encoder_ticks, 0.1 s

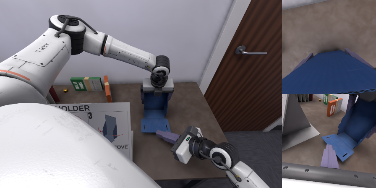R joints 41 17 -72 92 -111 41 -32, 398 166 814, 5 81 -58, 100 -5 1, 0. L joints 95 44 -116 94 -102 67 94, 526 286 837, 17 14 -97, 64 -77 0, 114. Torso joints 372. Base. Head 40 45. Camera 132 52 1344, 54 45 -71, 64 -77 0
2519,2241,1227,3090,788,2512,1684,0,3123,2552,727,3121,883,2812,3117,114,372,0,0,2048,2502,2560

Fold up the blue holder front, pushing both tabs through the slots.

2475,2263,1218,3109,739,2470,1709,0,3123,2552,727,3121,882,2811,3117,113,372,0,0,2048,2502,2560
